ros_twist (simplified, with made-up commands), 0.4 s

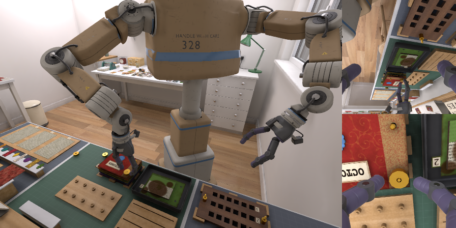R 257 -371 70, 0 -1 -100, 75 66 0, 35, tips 0 -26 146, 0 25 146. L 413 35 195, -21 -53 -82, 93 -37 0, 95, tips 0 56 146, 0 -55 147. Base. Camera 735 -343 560, -84 26 -48, 29 96 1

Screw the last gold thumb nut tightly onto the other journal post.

right_twist: {linear: {x: -0.099, y: -0.052, z: 0.034}, angular: {x: -0.01, y: 0.00, z: 1.83}}
right_gripper: {position: 0.037}
right_thumb: {thumb_x: 0.000, thumb_y: 0.000, thumb_z: 0.000}
right_index: {index_x: 0.000, index_y: -0.002, index_z: 0.000}
left_twist: {linear: {x: 0.000, y: 0.000, z: 0.000}, angular: {x: 0.00, y: 0.00, z: 0.00}}
left_gripper: {position: 0.095}
left_thumb: {thumb_x: 0.000, thumb_y: 0.000, thumb_z: 0.000}
left_index: {index_x: 0.000, index_y: 0.000, index_z: 0.000}
cmd_vel: {linear: {x: 0.000, y: 0.000}, angular: {z: 0.000}}
